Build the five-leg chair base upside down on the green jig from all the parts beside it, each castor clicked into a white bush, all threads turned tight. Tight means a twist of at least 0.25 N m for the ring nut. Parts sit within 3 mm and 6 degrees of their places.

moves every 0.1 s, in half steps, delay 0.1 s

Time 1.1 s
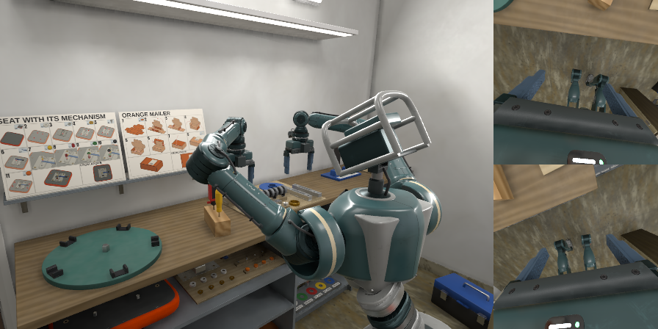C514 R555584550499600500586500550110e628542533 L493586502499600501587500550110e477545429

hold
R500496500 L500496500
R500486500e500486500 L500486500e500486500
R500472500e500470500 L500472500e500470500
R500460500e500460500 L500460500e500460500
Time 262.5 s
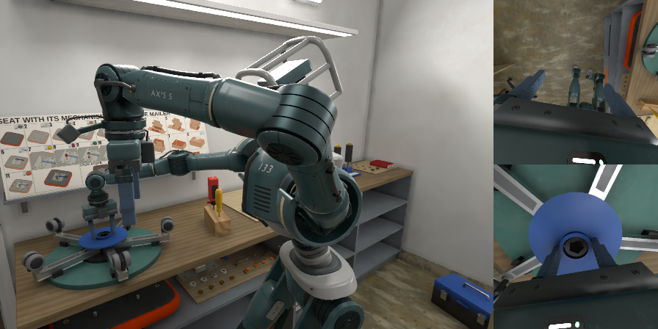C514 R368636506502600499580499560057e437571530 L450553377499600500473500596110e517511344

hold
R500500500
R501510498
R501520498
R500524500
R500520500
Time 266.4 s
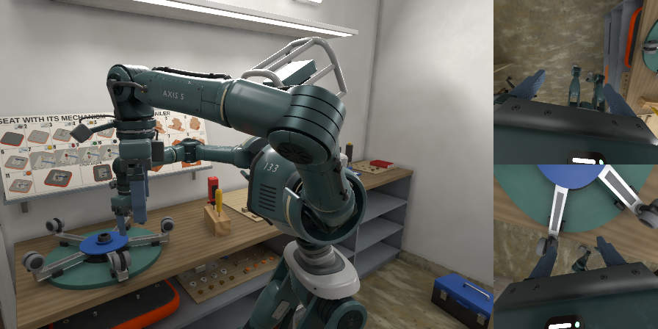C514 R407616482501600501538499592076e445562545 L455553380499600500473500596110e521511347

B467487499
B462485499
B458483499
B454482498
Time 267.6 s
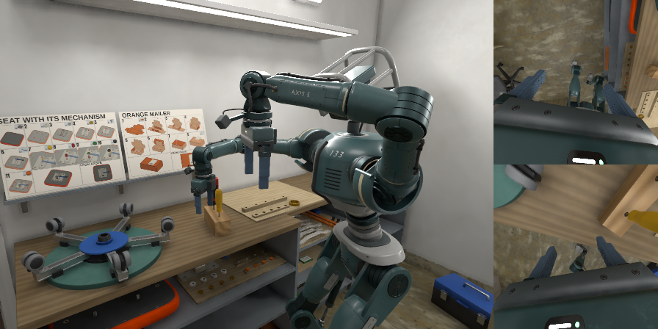C514 R464616527501600500540499592076e501562588 L510553424499600500475500597110e573511389

B432473498
B432473498
B434474498
B435475498
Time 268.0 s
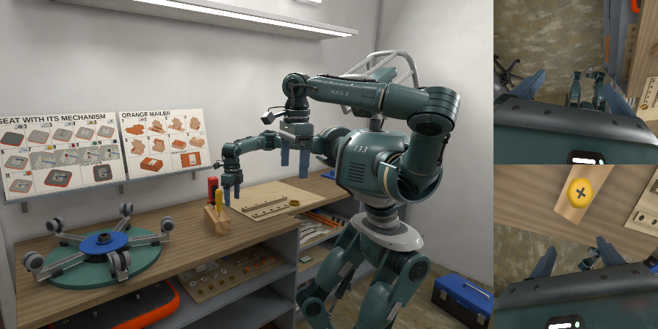C514 R490616547501600500540499591076e527562607 L536553444499600500475500597110e599511408

B436475498
B438475498
B440476498
B444478498
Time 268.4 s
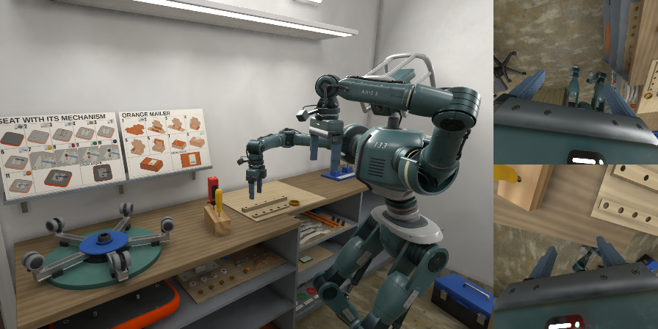C514 R515616566501600500541499591076e553562626 L560553463499600499476500597110e623511426

B446479498
B450480498
B454482499
B459484499
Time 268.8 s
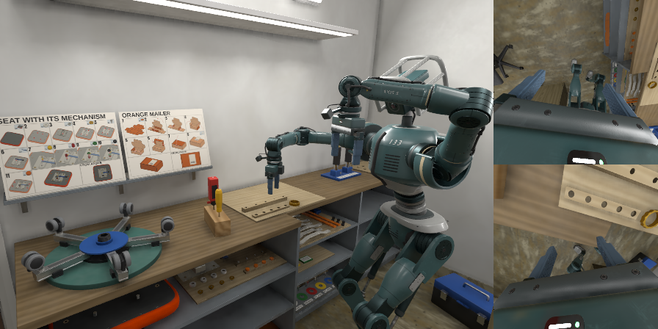C514 R535616581501600500542499591076e574562642 L580553478499600499477500597110e643511442

B462485499
B468487499
B473489499
B478491499
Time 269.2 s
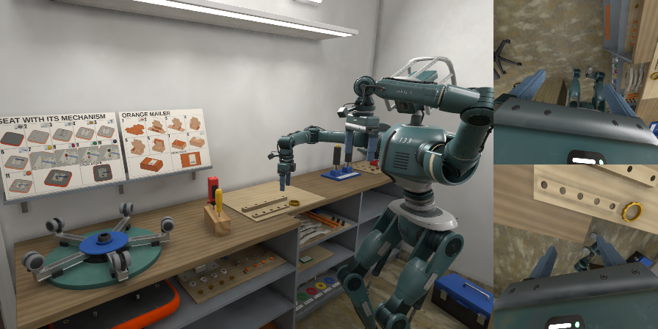C514 R549616591501600500542499591076e589562653 L594553488499600499477500597110e658511452

B484494499
B490496500
B495498500
hold
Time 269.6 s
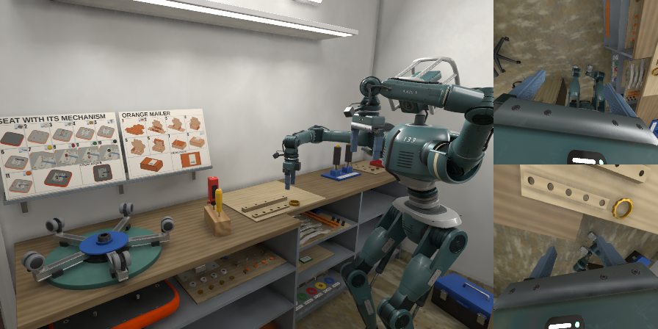C514 R555616595501600500542499591076e596562658 L599553492499600500477500597110e664511457

hold
hold
hold
R505506512500494500497
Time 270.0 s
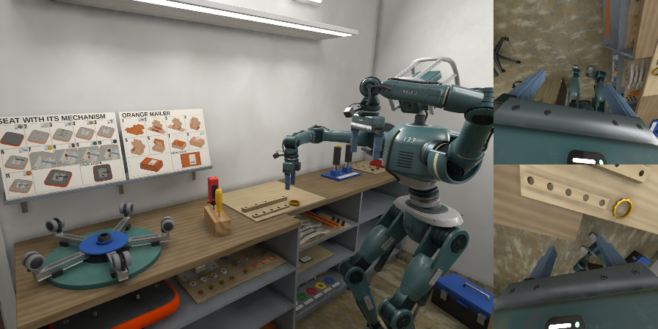C514 R555616595501600500542499591076e596562658 L599553492499600500477500597110e664511457

R509514527500488500500
R516528550500480500500
R522538568500470500500
R525542577500466500500
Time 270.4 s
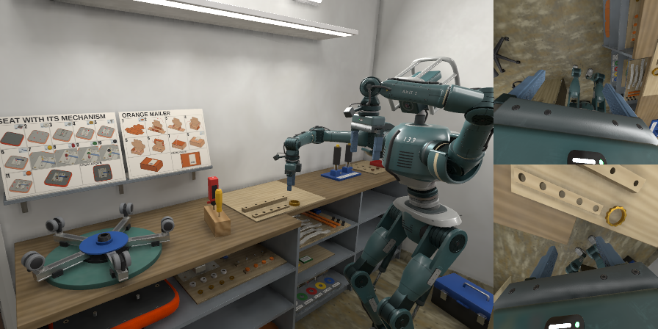C514 R558621603501600501531499595073e600564663 L599553492499600500477500597110e664511457

R529544580500464500500
R528544582498464499500
R528546582498464499500
R525550571500468500500
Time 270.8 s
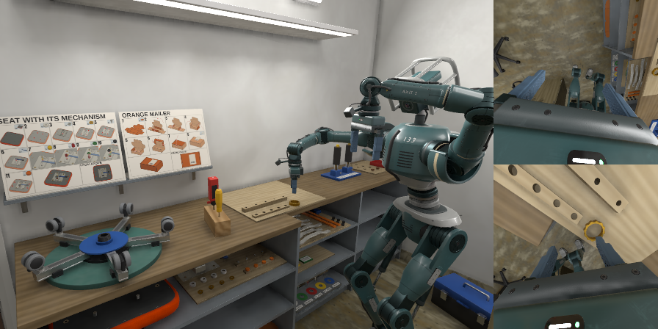C514 R564630621500600500504500600073e611567677 L599553492499600500477500597110e664511457

R521554555500474500500
R510546532500486500500
R503534511
R499518502
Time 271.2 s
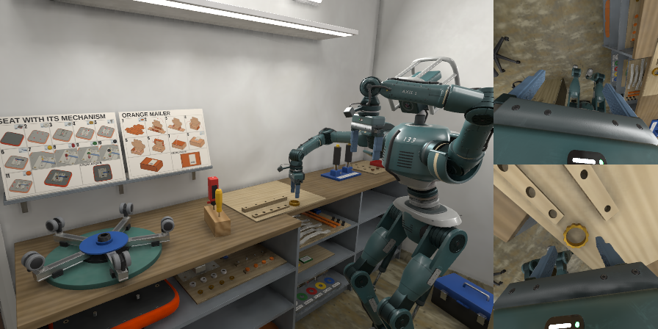C514 R567641631500600500488500599073e619568683 L599553492499600500477500597110e664511457

R500506500
hold
R501500498500498500500
hold
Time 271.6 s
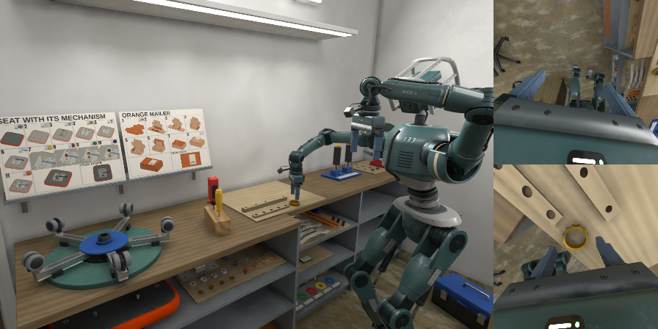C514 R567643631500600500488500599073e619569683 L599553492499600500477500597110e664511457

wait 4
R498500499
hold
hold
hold
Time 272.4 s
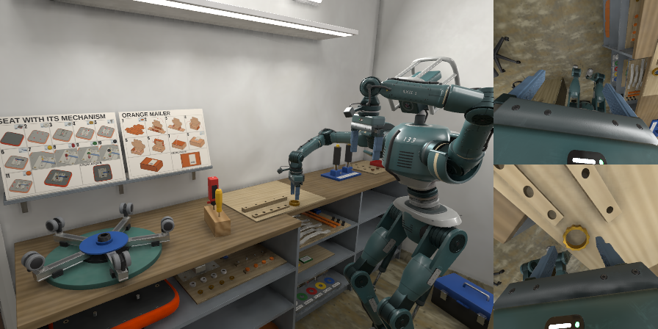C514 R567643631500600500487500599073e619569683 L599553492499600500477500597110e664511457

R499512502
R499526502e495498497
R500536500e493504494
R500538500e495510495
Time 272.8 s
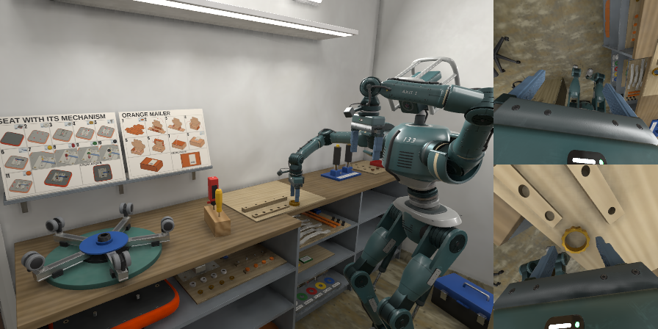C514 R567646631500600500487500599073e618569683 L599553492499600500477500597110e664512457

R500536500
R500528500
R500514500
R500504500
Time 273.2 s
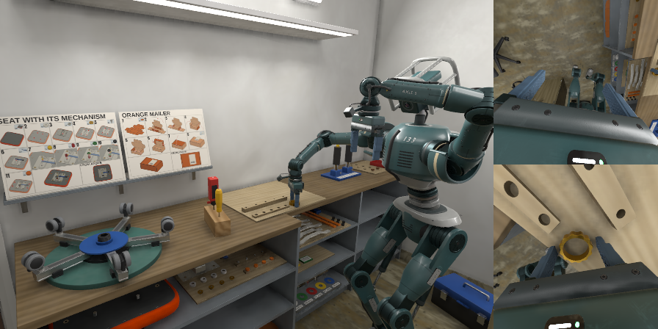C514 R567653631500600500487500599073e617571681 L599553492499600500477500597110e664511457

hold
hold
R500500500500502500460
R500500500500502500460
R500500500500500500460
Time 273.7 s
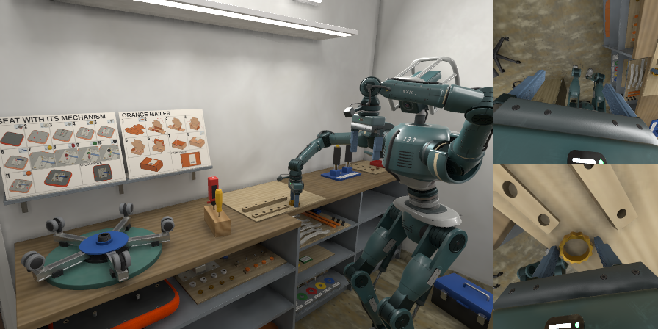C514 R567654631500600500488500599064e617572681 L599553492499600500477500597110e664511457

R500500500500500500460
R500500500500500500490
R499500502500500500490
R500490500500498500490
R498474499
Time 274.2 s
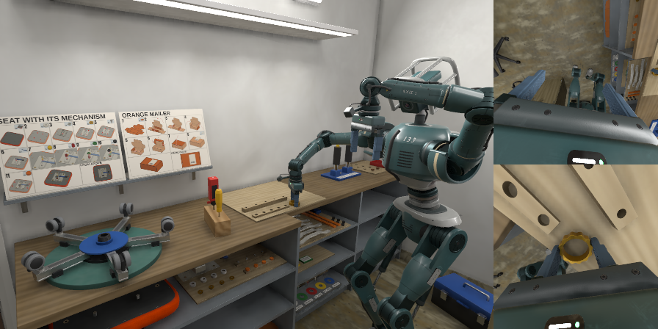C514 R567654631500600500488500599057e617572681 L599553492499600500477500597110e664511457

R495450495500490500500
R490426489500474500500
R482408483500454500500
R477402477500436500500
